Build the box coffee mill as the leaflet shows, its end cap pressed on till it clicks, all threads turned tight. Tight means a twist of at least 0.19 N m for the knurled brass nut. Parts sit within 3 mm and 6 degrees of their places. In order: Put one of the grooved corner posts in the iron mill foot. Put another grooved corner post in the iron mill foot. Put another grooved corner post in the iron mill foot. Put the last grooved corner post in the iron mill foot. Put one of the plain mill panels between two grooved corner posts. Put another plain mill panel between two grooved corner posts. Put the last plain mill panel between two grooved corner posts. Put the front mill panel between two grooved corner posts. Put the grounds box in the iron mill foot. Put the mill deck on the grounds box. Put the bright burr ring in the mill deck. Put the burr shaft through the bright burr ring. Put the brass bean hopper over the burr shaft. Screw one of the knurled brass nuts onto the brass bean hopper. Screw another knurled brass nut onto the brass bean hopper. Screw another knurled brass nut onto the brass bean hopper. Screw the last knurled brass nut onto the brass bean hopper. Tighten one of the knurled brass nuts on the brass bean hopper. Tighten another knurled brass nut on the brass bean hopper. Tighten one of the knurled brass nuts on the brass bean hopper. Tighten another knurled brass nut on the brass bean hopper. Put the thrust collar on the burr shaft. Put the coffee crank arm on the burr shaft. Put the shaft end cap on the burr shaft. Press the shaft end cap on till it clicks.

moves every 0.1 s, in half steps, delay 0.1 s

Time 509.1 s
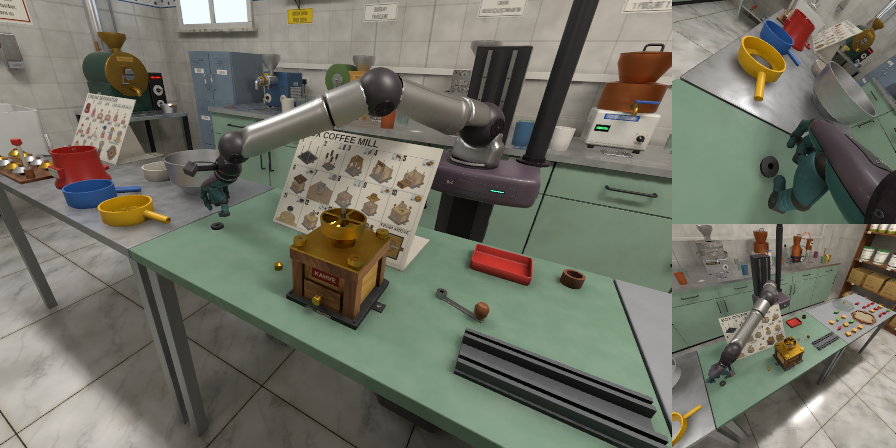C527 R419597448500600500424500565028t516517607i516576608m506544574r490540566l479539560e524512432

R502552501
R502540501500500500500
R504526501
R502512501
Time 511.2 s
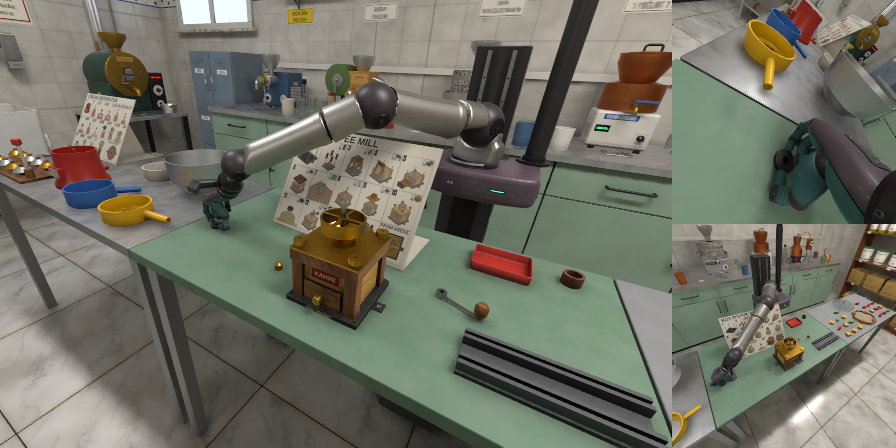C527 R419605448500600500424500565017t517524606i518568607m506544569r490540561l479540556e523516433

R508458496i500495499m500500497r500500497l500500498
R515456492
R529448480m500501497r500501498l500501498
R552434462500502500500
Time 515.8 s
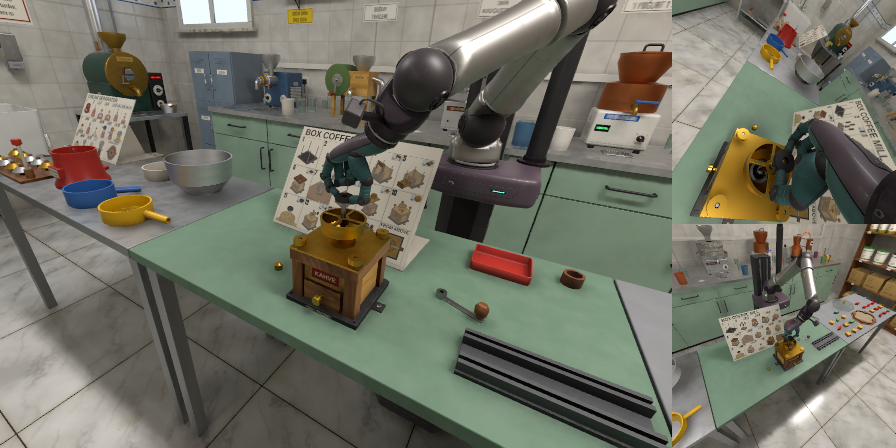C527 R507555382500600501429499570017t517524607i517568608m506545564r490542558l479541552e600471407

hold
hold
hold
R499518504
R499536504
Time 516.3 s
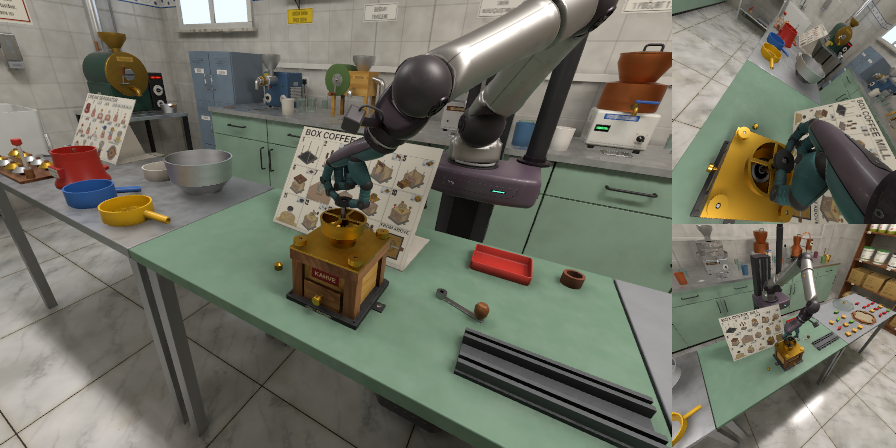C527 R507556382500600501429499570017t517524607i517568608m506545564r490542558l479541552e599471406

R499542502
R499530502
R501516503
hold
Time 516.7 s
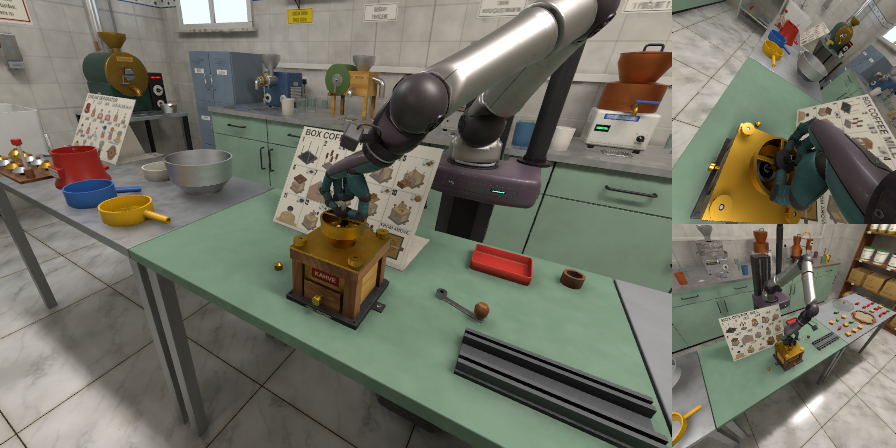C527 R507562382500600501429499570017t517525606i517568607m506545564r490542558l479541552e599474404

hold
hold
Ri501496499
Rt500501500i500499500
Rt500499500i500501500
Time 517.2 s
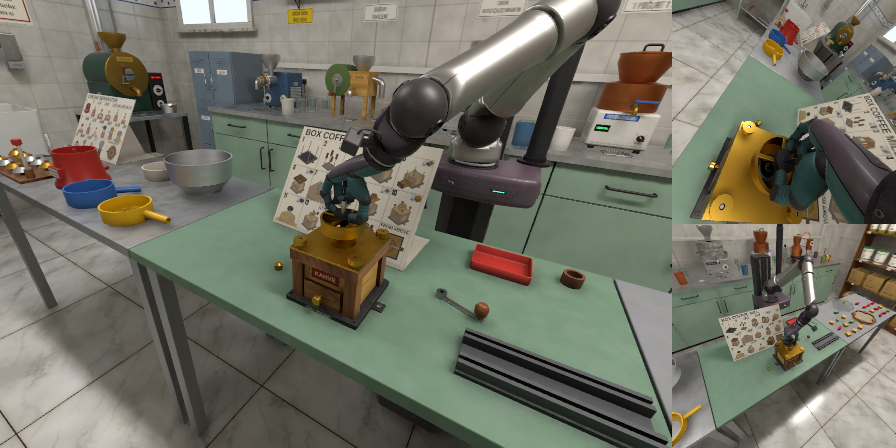C527 R507563382500600501429499570017t517524607i517568608m506545564r490542558l479541552e599474404

Rt499496500i499503500
Rt499494500i499505500
Rt498493500i499507500m500500503r500498503l500498502
Rt500496500i499507500m500499507r500497504l501498503
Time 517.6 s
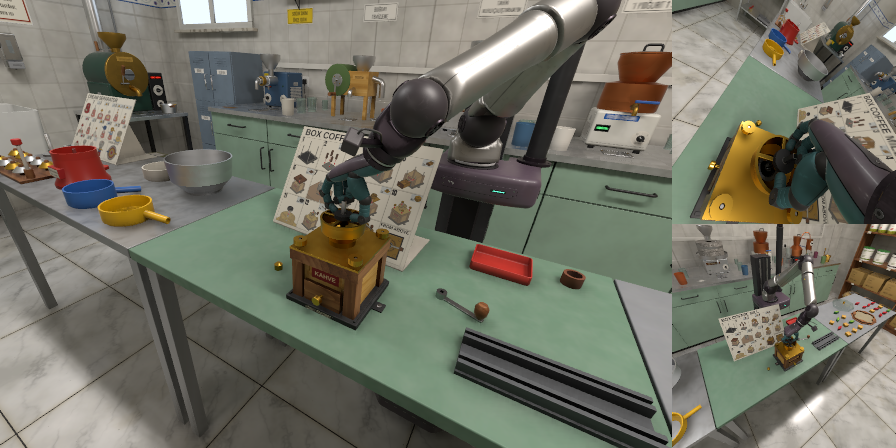C527 R507563382500600501429499570025t516519607i517573607m506545565r490542558l478541553e599474404

Rt499498500i499506500m500499508r500499506l501498503
Rt501499500i500501500m500499506r500500505l501498503
Ri500499500m500500504l500500502
Ri500498500r500500502l500500502
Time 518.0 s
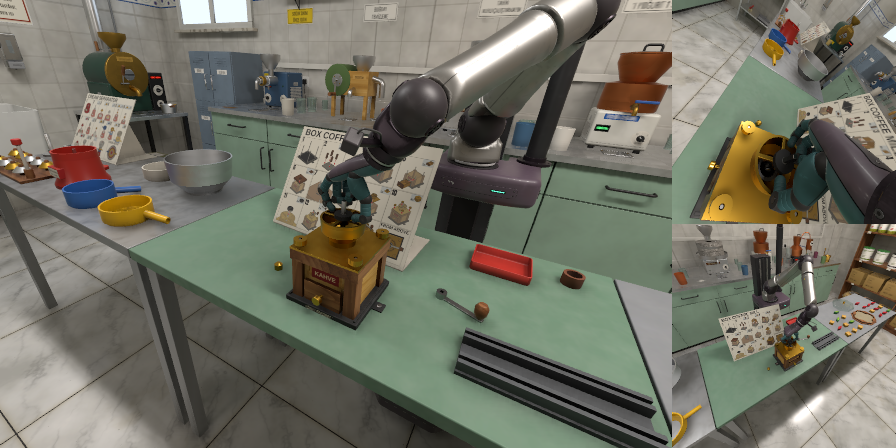C527 R507563382500600501429500570028t516517607i516576607m506543573r490540564l479538557e599474404

Rr500500502
Rt501500500l500500502
hold
R499496502
R499476502
R499450504
R499434504t500501500
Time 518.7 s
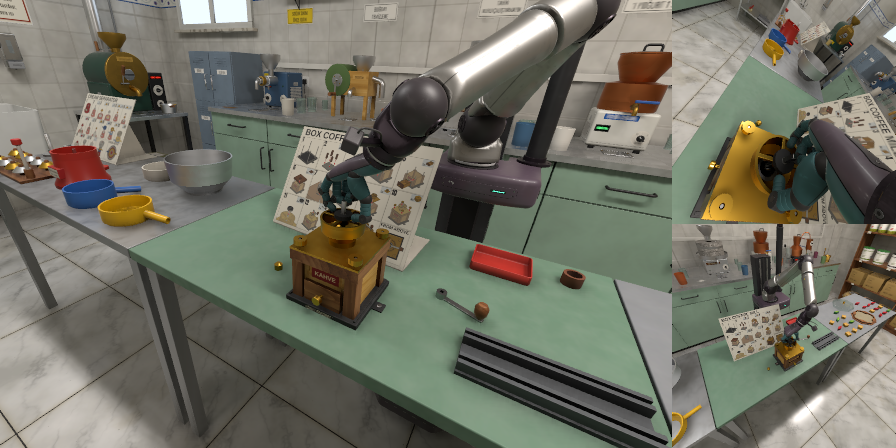C527 R507561382500600501429500570028t517517607i516576607m506544574r490540566l478539559e599472405

R499436504
R499456502
hold
hold
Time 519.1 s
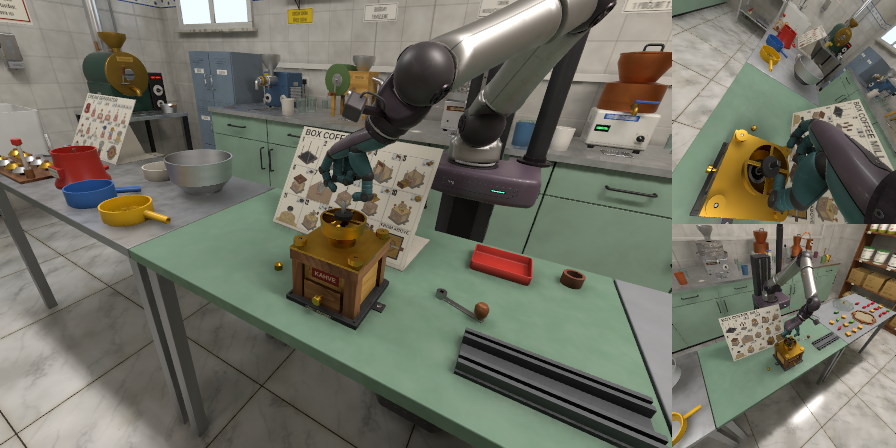C527 R507551382500600500429500570027t517518606i516576607m506544574r490540566l478539559e600469408

hold
hold
Rt500498504i500503506m500500505
Rt501491513i501512515m499505523
Rt501481517i503523517m499528544
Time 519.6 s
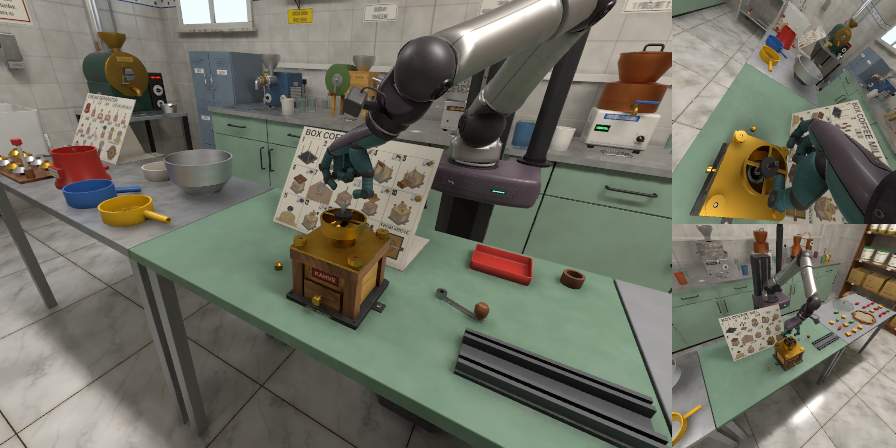C527 R507551382500600501429499570031t517516611i516580615m506543581r490540566l478539559e600469408

Rt497475512i505525509m500552544
Rt499479505i505513503m501553528
Rt500487500i505505500m502538508
Rt500494499i503503500m501518500
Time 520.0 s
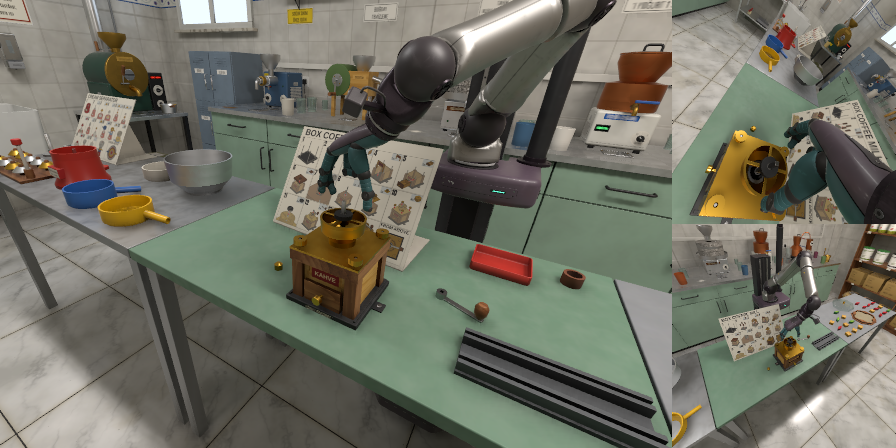C527 R507551382500600501429499570096t516490624i522604625m506598626r490540566l478539559e600469408

hold
hold
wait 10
R503498503t500503501i501498501m500498501
R522498509501498498500t500517502i501487501m500487501
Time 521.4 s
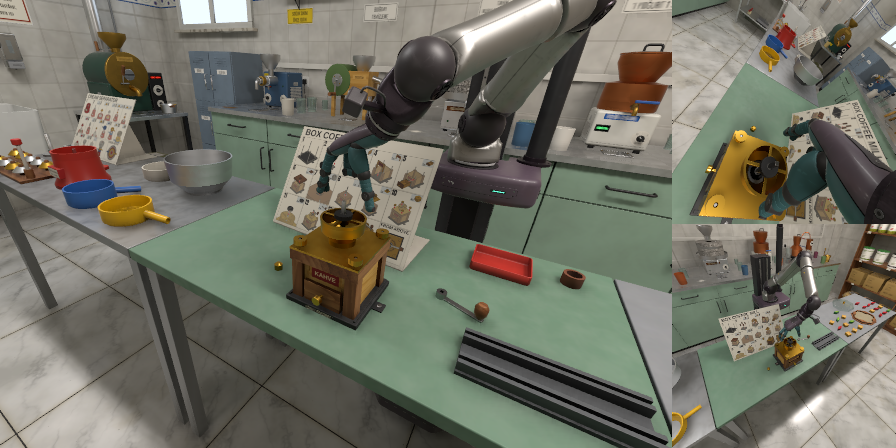C527 R507551382500600501429499570096t515488623i523605625m506606625r490540566l478539559e600469408

R547498517501494498500m500487500
R583506524500486500500i500489500m500489500
R609518528500480500500t499508499i500491499m500489499
R626534526500472500500t499509499i500489500m500488500
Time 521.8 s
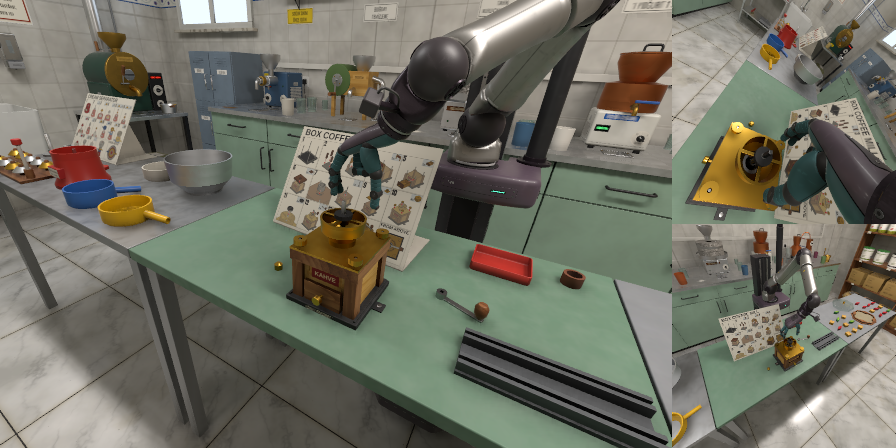C527 R517551384500600501425500567073t516504625i524591626m506592625r490540566l478539559e609464414

R630548520500466500500t500511500i500489500m500488500
R627562511500462500500t500512500i500488500m500488500
R621574501500458500500t500510500i500490500m500490500
R613586488500454500500t500508499i499496499m500496499r500500499
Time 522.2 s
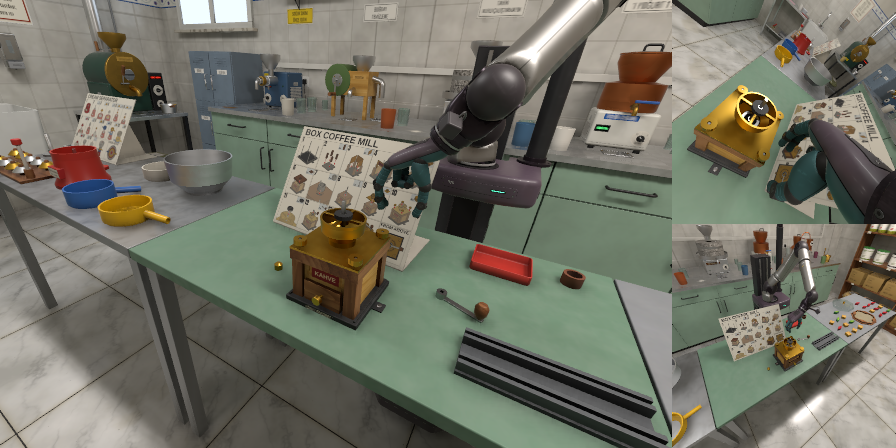C527 R539560387500600501413499550046t515517625i524577626m506577625r490540566l478539559e622460424

R603596478500452500500t500501500i500497500m500496500r500500499
R586602473498452499500t500503500i500497500
R569602474499454497500t501514497i499490499m500491498r500500498l501501498
R543590482499464497500t500505499i500498499m500498499r500500501l501500500
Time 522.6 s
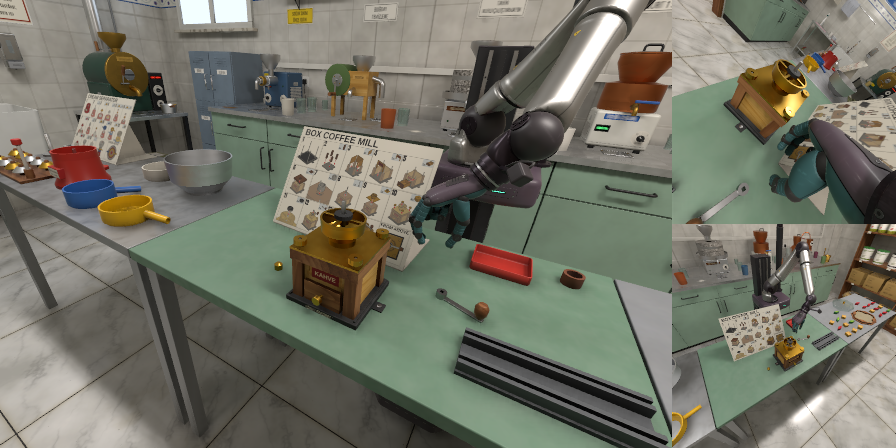C527 R557577383499600500403499523035t515522624i524572625m506572625r490540565l478539559e631465421

R522572490498476499500t500498500i500502500m500501500r500500501
R506544500498488499500
Rl500500501
Rm500501501
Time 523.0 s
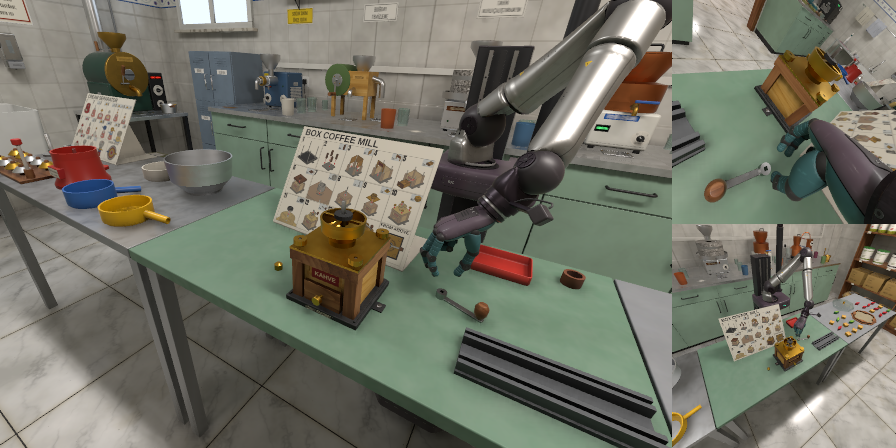C527 R561589381500600500400500509033t515523624i524572625m506571625r490540566l479539559e634470416

hold
hold
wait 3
R500516500500498500500
R500532500
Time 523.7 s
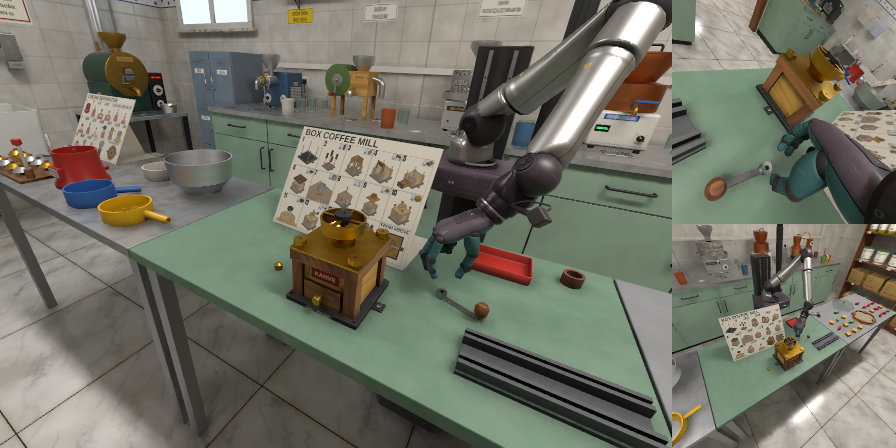C527 R561590381500600500400500509035t515522624i524572625m506572626r490540566l479539560e634471416

R500546500e500532468
R499546502
R499546502500500500500
R499540504
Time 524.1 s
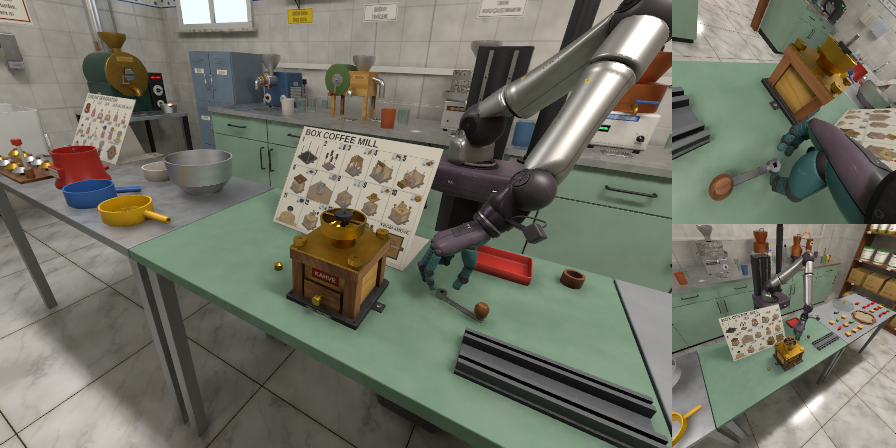C527 R561598380500600500400500508035t515522624i524572625m506572626r490540566l479539560e634477410

R499528502
hold
hold
hold
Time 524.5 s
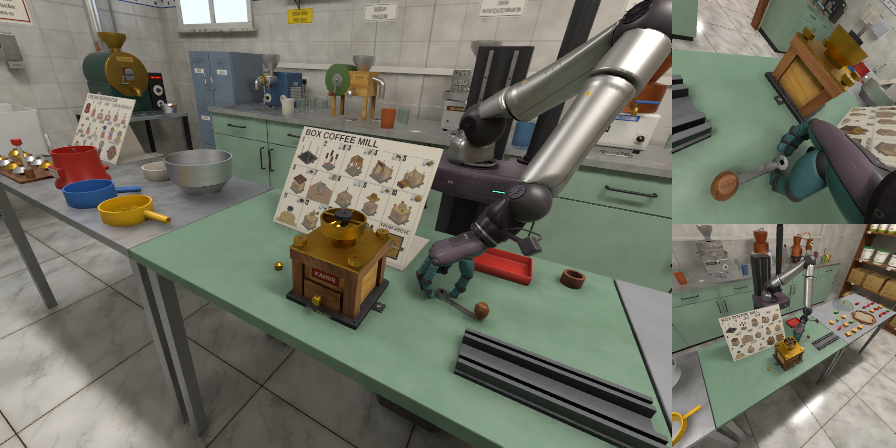C527 R561602380500600500400500508035t515522624i524572625m506572625r490540566l479539560e635480408

Rt500504500i500496500m500495500
hold
Ri500496500m500495500
Rt500503500i500496500m500494500
Rt500503500i500496500m500495500
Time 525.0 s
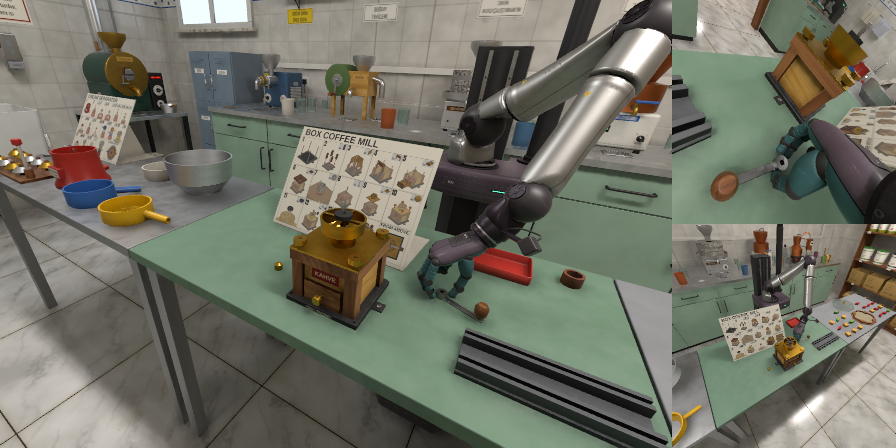C527 R561602380500600500400500508026t515526624i524567625m506566626r490540566l479539560e635480408

Ri500496500m500494500
Rt500503500i500495500m500494500
Rt500503500i500495500m500494500
Rt500499500i500495500m500500499
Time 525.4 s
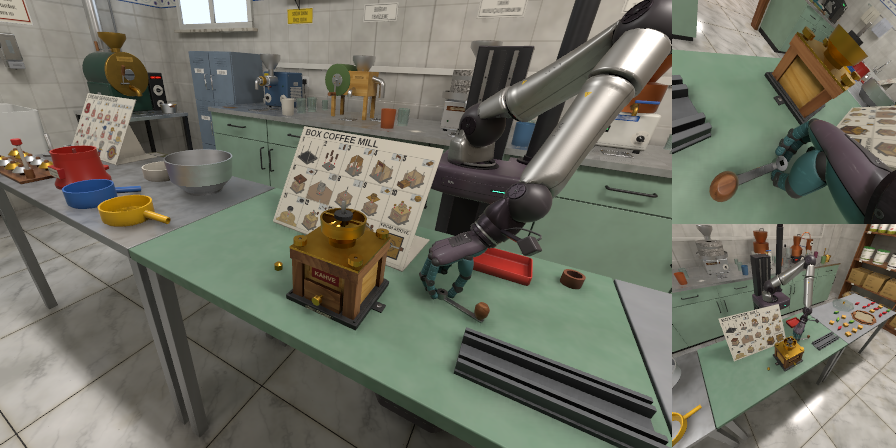C527 R561602380500600500400500508018t515528624i524562625m506560626r490540566l479539560e635480408

Ri500495500
Ri500495500m500501499
Rt501510498i499497499m500494499r500500499l500500499
Rt501518495i499495497m499490497r500500497l500500497
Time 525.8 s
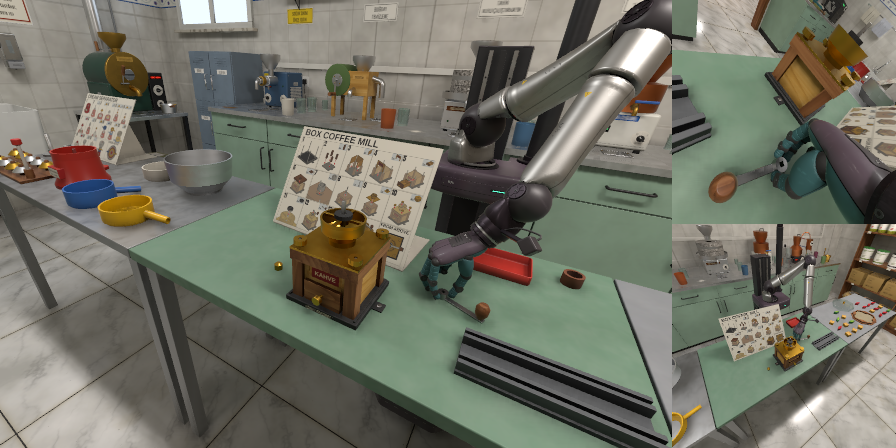C527 R561602380500600500400500508017t515527624i524558626m506560625r490540566l479539560e635480408

Rt501517496i499496498m499492498l501500497
Rt501517495i499494497m499492496r500500497
Rr500500497l501501497
Rt501515496
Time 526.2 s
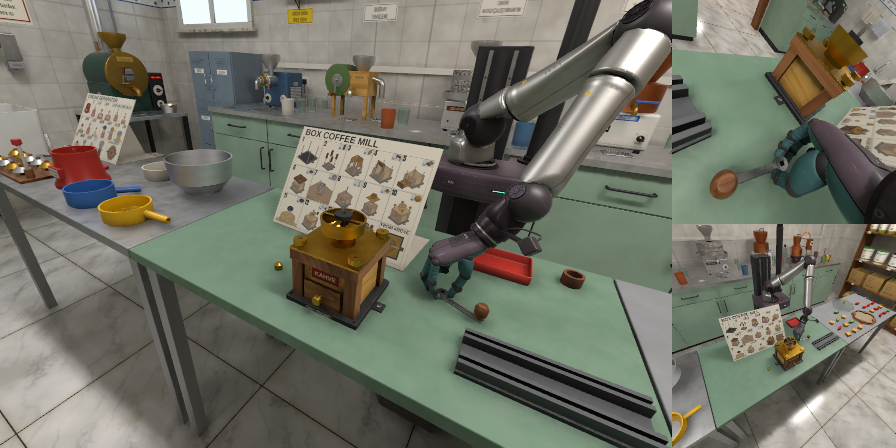C527 R561602380500600500400500508014t515530624i524559625m506559625r490540562l479539556e635480408

Rr500500497
Rr500500497l500500498
hold
Rm500492497r500501498l501498500
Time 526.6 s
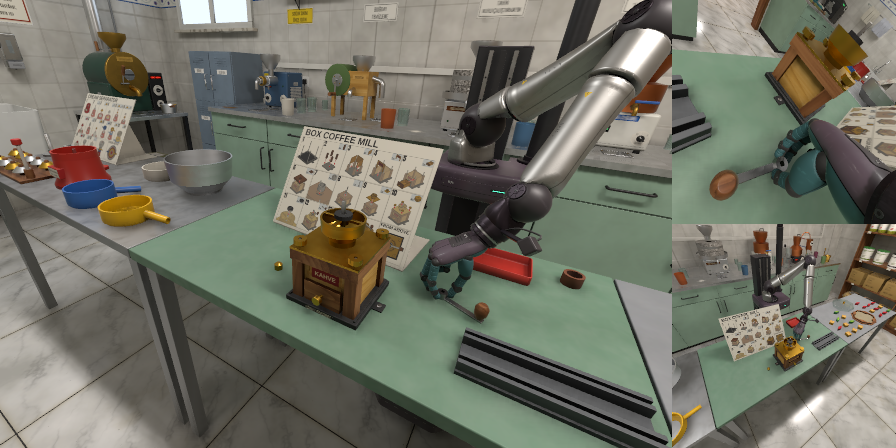C527 R561602380500600500400500508014t515530624i524558625m506559625r490540559l479539553e635480408

hold
hold
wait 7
R499474502
R496448501500498500500
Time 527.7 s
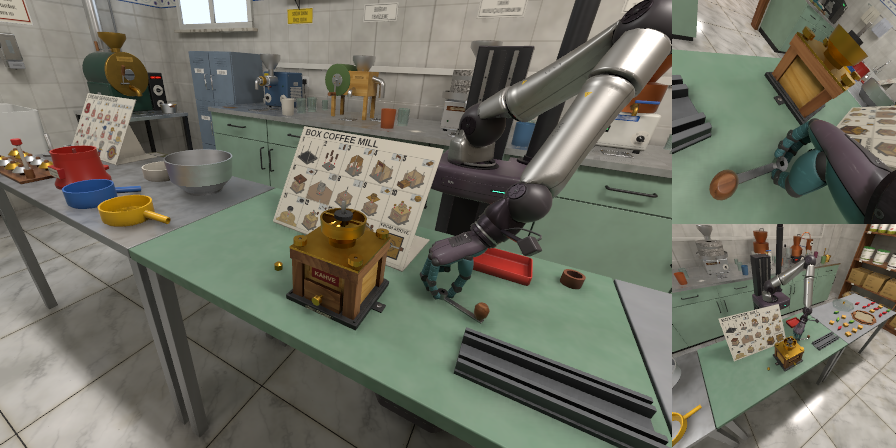C527 R561601380500600500400500508014t515530624i524559625m506559625r490541558l480538554e634479409

R484418499500494500500
R470404497500490500500
R446390493500486500500
R425384491500484500500
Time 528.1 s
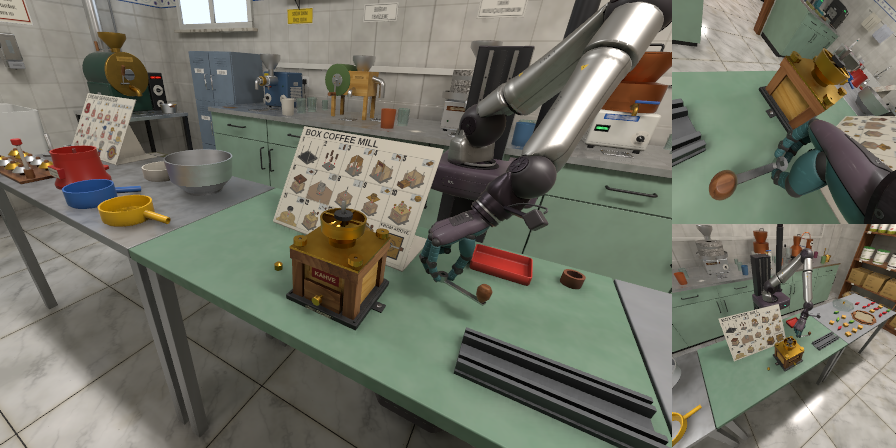C527 R556585379500600500400500503014t515530624i524559625m506559625r490541558l480538554e630467417

R408382492500482500500
R398384497500482500500
R392388503500480500500
R389392506500480500500
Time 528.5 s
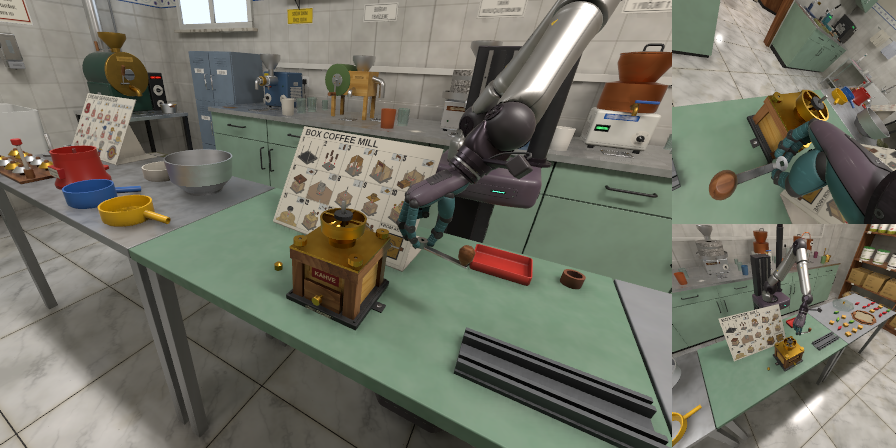C527 R540565378500600501400500492014t515530624i524559625m506559625r490541558l480538554e616455428

R386396510499480502500
R385400512497480501500
R382410515497482501500
R386426514498482499500
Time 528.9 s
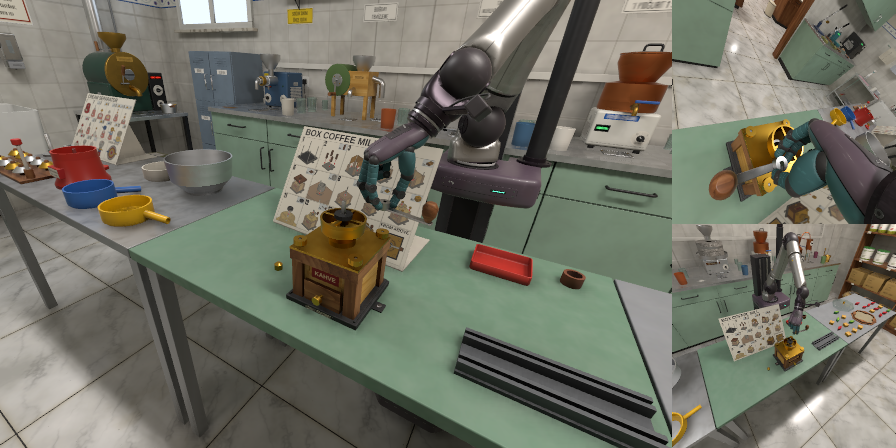C527 R519548380500600500402500480014t515530624i524559625m506559625r490541558l480538554e602449438

R412468512500486500500
R445506508
R477522505
hold
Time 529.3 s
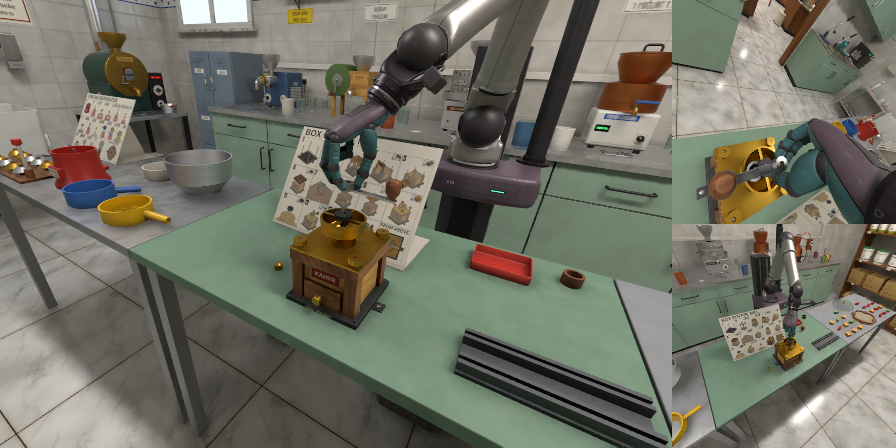C527 R507546381500600501403500474014t515530624i524559625m506559625r490541558l480538554e594449437

R499504502
hold
hold
hold
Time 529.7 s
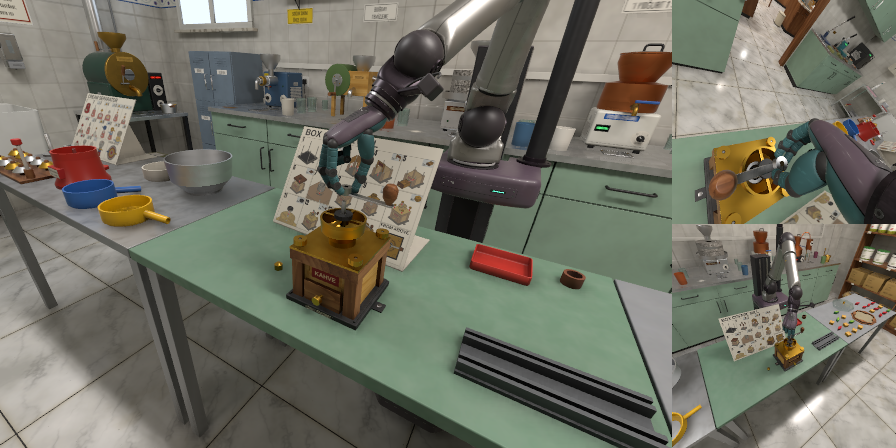C527 R507546381500600500403500474014t515530624i524559625m506559625r490541558l480538554e594450437

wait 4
R499504504499494496500
R497512503500490494500
R495514503501488492500
R496516501500490494500
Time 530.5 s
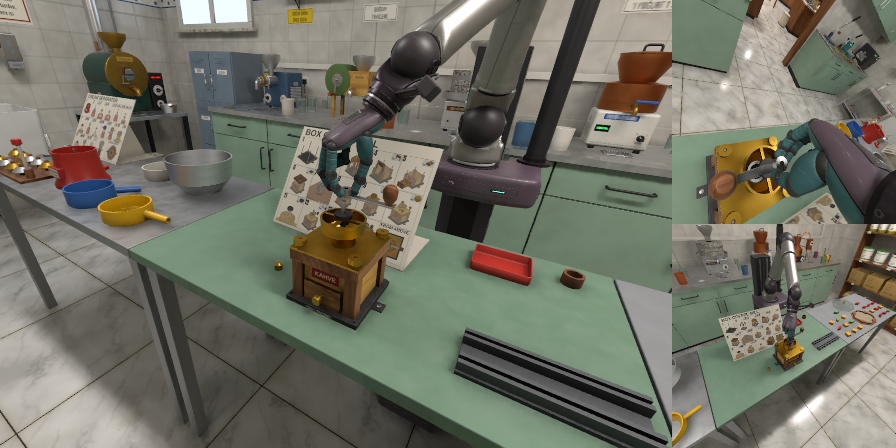C527 R507548381502600501405503470014t515530624i524559625m506559625r490541558l480538554e591449438

R497514501
R499514502
R501510503
hold
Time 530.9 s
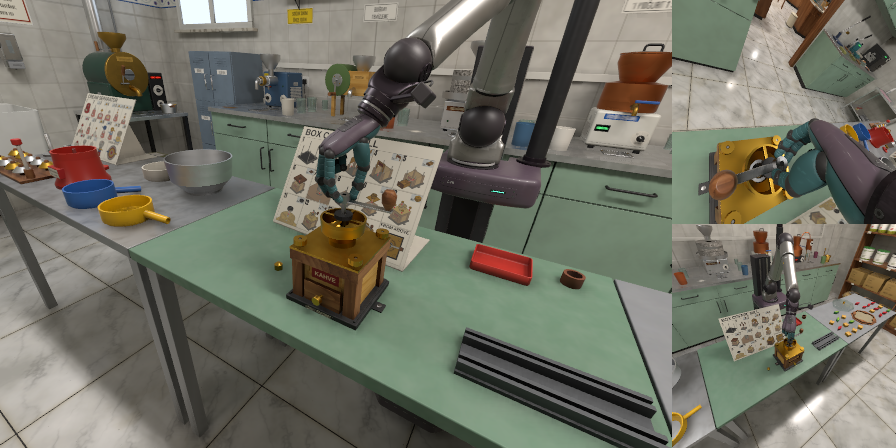C527 R507551381504600501406504467014t515530624i524559625m506559625r490541558l480538554e589450437

hold
hold
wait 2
R499512502500502500500
R499524502498506499500
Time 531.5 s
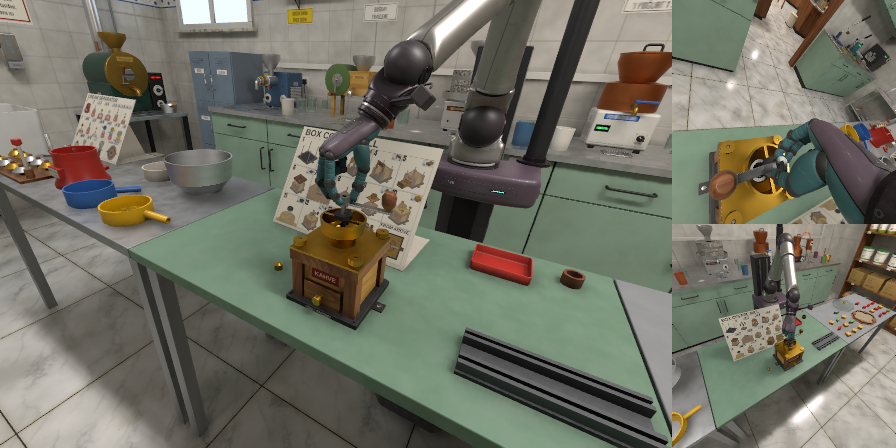C527 R507551381504600501406504467014t515530624i524559625m506559625r490541558l480538554e589450437

R501528503
R501520503
R501510503500500500500
hold
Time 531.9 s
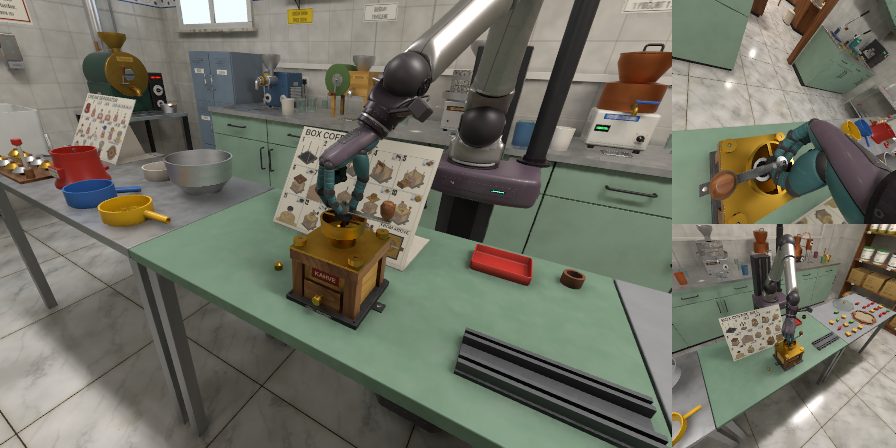C527 R507555381504600500405504470014t515530624i524559625m506559625r490541558l480538554e589451434

hold
hold
Rt501511497i499495498m500494497l500500501
Rt500504499i500498499m500498499l500500501
Rt500499500i500501500m500501500l501500500
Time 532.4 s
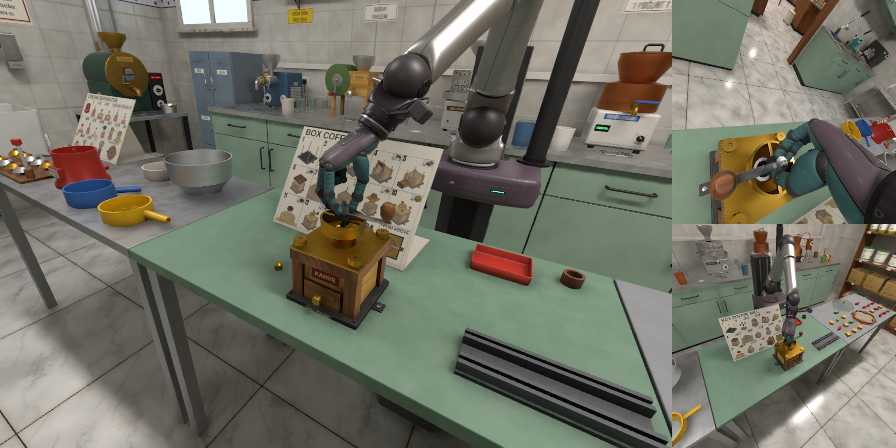C527 R507556381504600500405504469015t516529624i524559625m506559625r490541558l479538554e589451434

Rt500497500i500503500m500503500l500500499
Rt500495500i500505500m500505500
Rt500493500i500511500m500512500r500500502l500500503
R499500502t500495500i500509501m500509500
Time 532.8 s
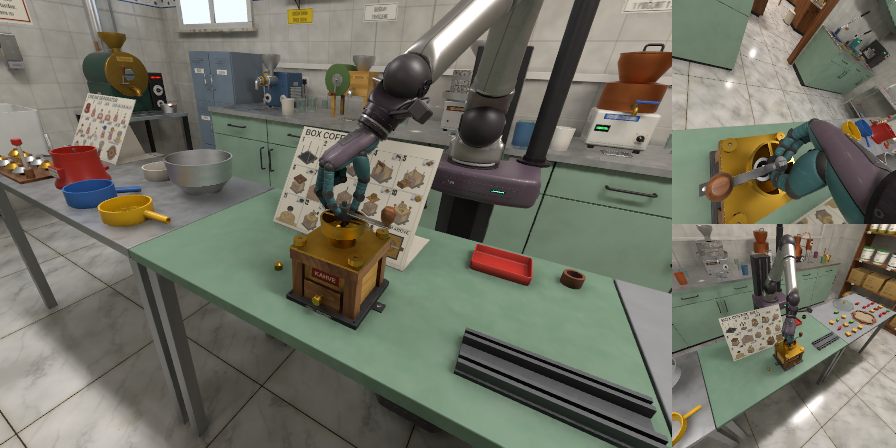C527 R507556381504600500405504469026t515524624i524564625m506565625r490541558l479538554e589451434

Rt500499500r500499506
hold
Rr500500504l500500501
Rr500500502
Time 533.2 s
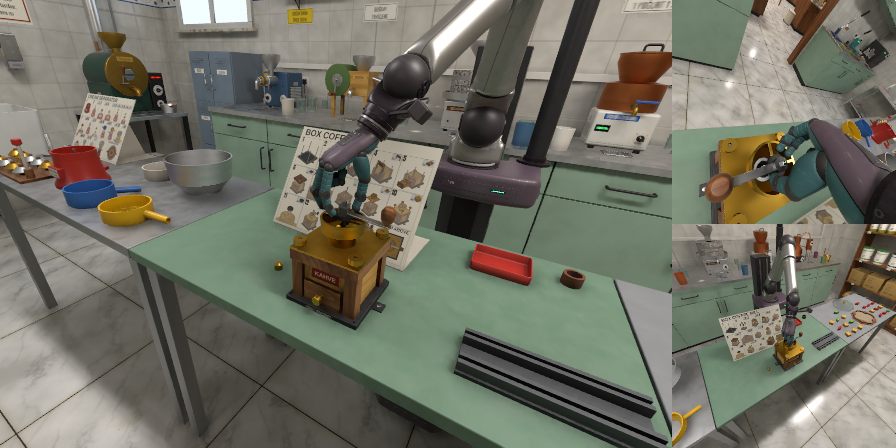C527 R507556381504600500405504469033t516523624i524570626m506571625r491540564l479538557e588452434

Rr500500502l500501501
hold
Rl500501501
R501496503l500500501
R501476503l500500501
R501456503
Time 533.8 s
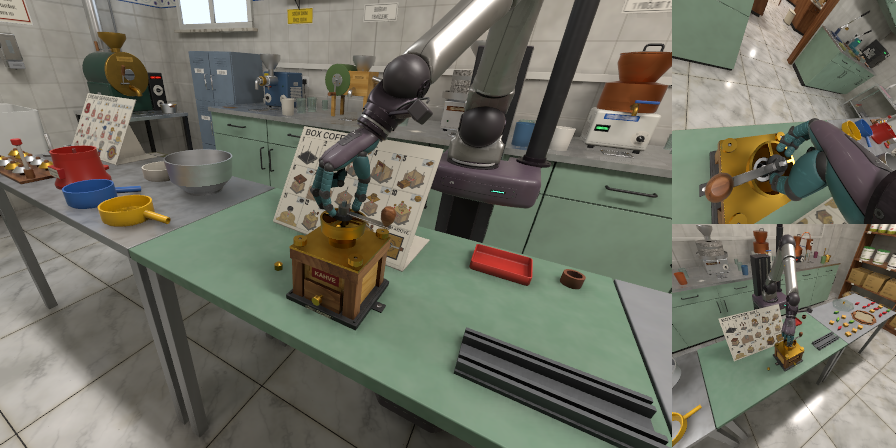C527 R507555381504600500405504469033t516523624i524570626m506571625r491540566l479538559e589451434

R499442502
R499444504
R499462504
hold
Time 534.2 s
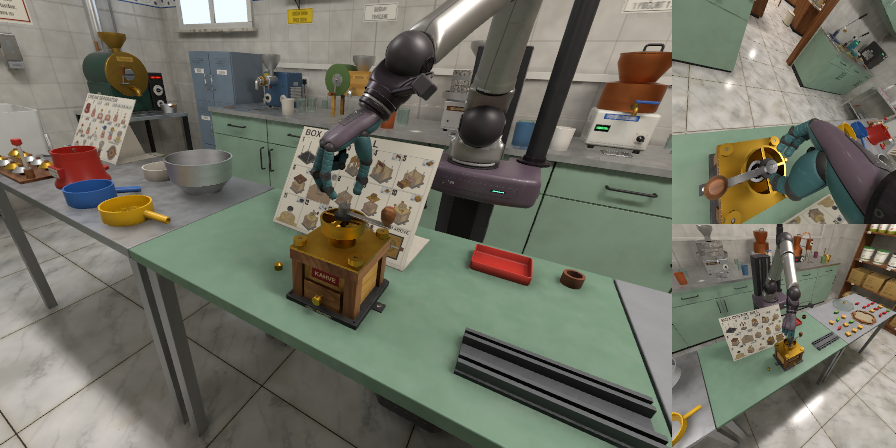C527 R507546381504600500405504469033t516523624i524570626m506571625r491540566l479539559e591449439

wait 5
R501500503
hold
hold
R489498515500514500500t500503500i499498500m500499500
R474498528500528500500t500508499i499496499m500497499r499501498l500501499
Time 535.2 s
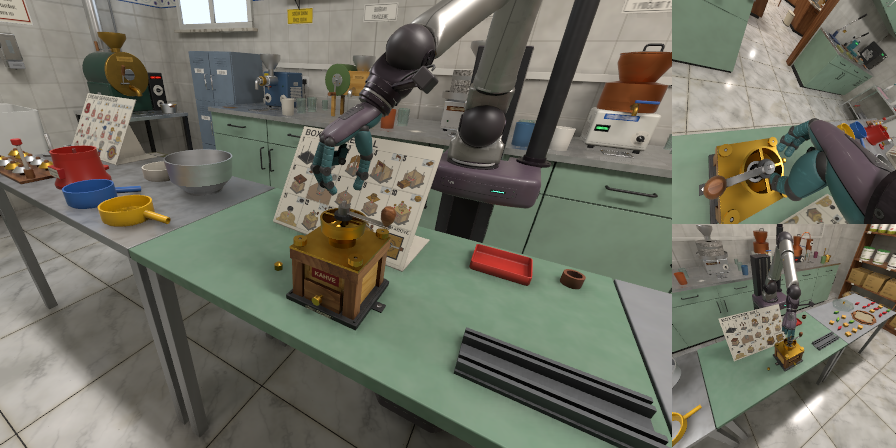C527 R507545381504600500405504470033t516523624i524570626m506571625r491540566l479539559e591449439

R458508541500548500500t500502500i500498500m500499500r499500500l500501500
R446520546499562502500t499499500i500501500l500500501
R439534546501572503500r500500501
R438542543501578503500i500501500
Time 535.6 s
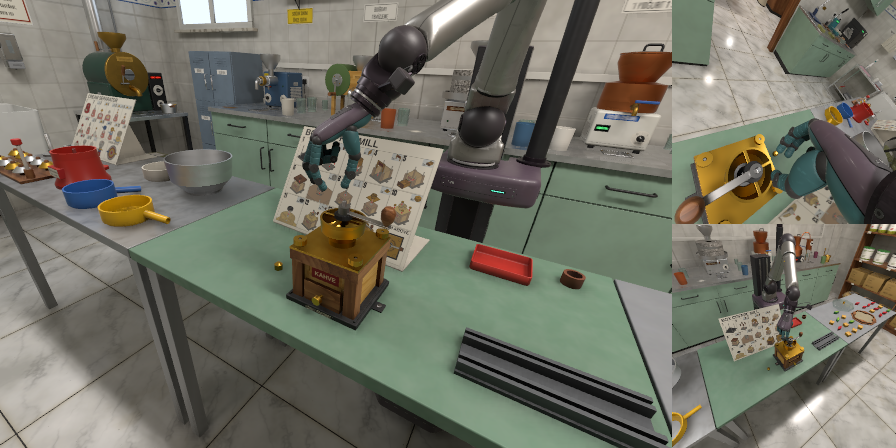C527 R499548388504600499400504499028t515526624i524569625m506569625r490540566l478539559e591453430

R440548537501578503500t500499500
R441552534501580503500
R445556529501578503500
R446560525502578501500
